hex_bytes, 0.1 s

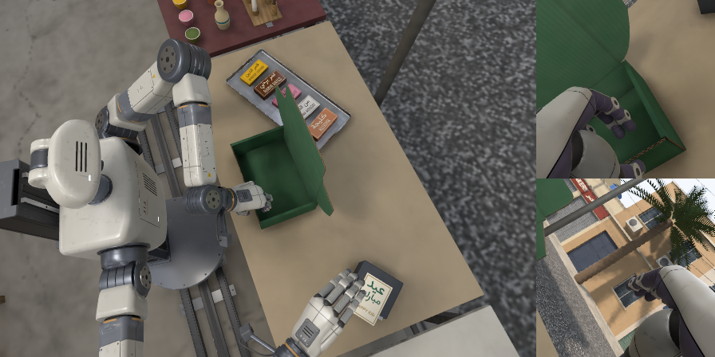R 120 735 -13, 68 62 39, 25 -69 68, 96, tips 15 -12 123, 21 106 124, 4 106 125, -13 107 122, -28 104 102. L -77 907 215, 0 100 0, -94 0 -35, 33, tips 15 -23 124, 24 -71 126, 7 -71 125, -10 -40 66, -21 -39 60. Base. Camera 1029, -4 95 32, 100 4 0

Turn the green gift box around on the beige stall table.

800800800800800800000800800800800800800800800800800800800800800800807805844800800800A84800800800800800800800800800800800800800800800800800800
